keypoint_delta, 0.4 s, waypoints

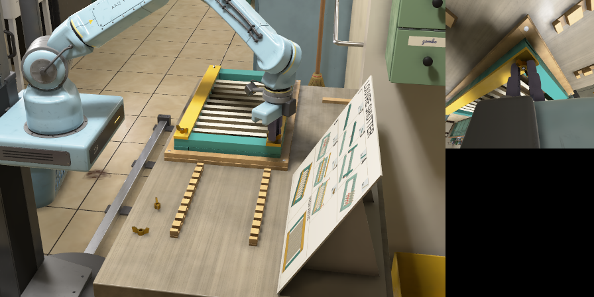R 129 697 1373, 0 100 0, -60 0 -80, 11. Base. Camera 773, 0 47 88, 100 0 0

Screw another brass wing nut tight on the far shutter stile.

R501500498501500482501500518 B500500500
